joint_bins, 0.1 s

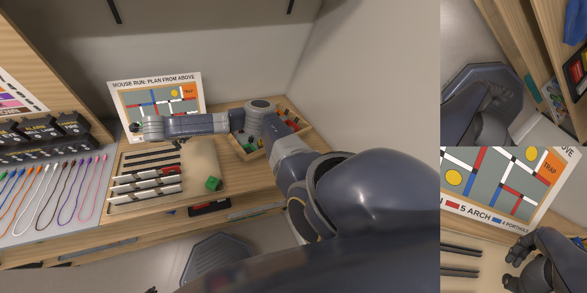R joints 11 77 -88 84 41 -102 103, 536 -44 966, 0 -1 -100, 82 -57 0, 15, tips 15 32 124, 24 62 125, 7 63 125, -10 40 66, -21 39 59. L joints 1 -24 61 66 54 -98 -2, 99 251 686, 6 -99 -14, -40 -15 90, 96, tips 15 12 123, 21 -106 124, 4 -106 125, -13 -107 122, -28 -104 102. Torso joints 612. Base. Head -25 52. Camera 100 -31 1466, 55 -26 -79, -42 -91 0

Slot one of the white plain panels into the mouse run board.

111 130 129 116 129 131 125 40 128 128 128 128 128 128 128 128 128 128 128 128 128 128 128 129 128 128 129 128 127 129 255 128 128 128 128 128 128 128 128 128 128 128 128 128 128 128 127 128 128 128 128 128
